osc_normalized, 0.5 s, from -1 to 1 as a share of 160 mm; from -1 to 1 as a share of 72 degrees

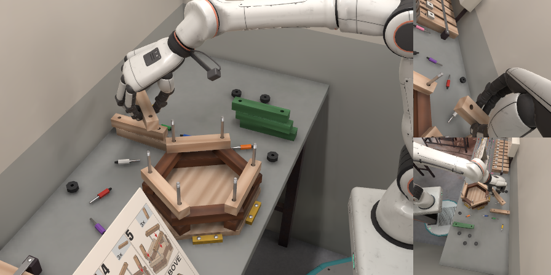R 718 -90 197, 15 -24 -96, 88 47 3, 23, tips 21 43 176, 34 88 178, 10 88 178, -14 61 80, -31 59 73. Base. Camera 424 879 969, 11 -75 -65, -99 -15 0

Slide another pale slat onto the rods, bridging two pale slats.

[-0.134, 0.289, 0.141, -0.002, -0.005, -0.301, 0.87, 0.000, 0.000, 0.000, 0.000, 0.000, 0.000, 0.000, 0.000, 0.000, 0.000, 0.000, 0.000, 0.000, 0.000, 0.000, 0.000, 0.000, 0.000]
